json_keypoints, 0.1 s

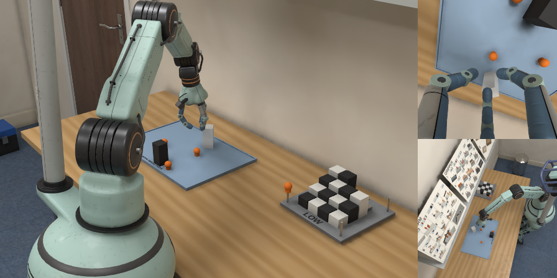R 502 388 132, 12 -2 -99, 7 100 -1, 35, tips 0 -26 147, 22 13 146, -22 13 146. Base. Camera -470 -981 897, 53 72 -44, 80 -61 -3
{"arm": {"points": [487.1, 389.8, 251.0, 499.7, 360.4, 132.2, 503.8, 415.3, 131.8], "thumb": [0.0, -25.5, 146.7], "index": [22.2, 12.8, 146.2], "middle": [-21.9, 12.7, 146.4]}, "base": [0.0, 0.0, 0.000]}

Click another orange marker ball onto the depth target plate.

{"arm": {"points": [467.2, 441.4, 247.8, 481.7, 412.6, 128.9, 485.8, 468.0, 129.0], "thumb": [0.0, -26.3, 146.0], "index": [23.3, 13.4, 146.3], "middle": [-21.8, 13.2, 146.5]}, "base": [0.0, 0.1, 0.000]}
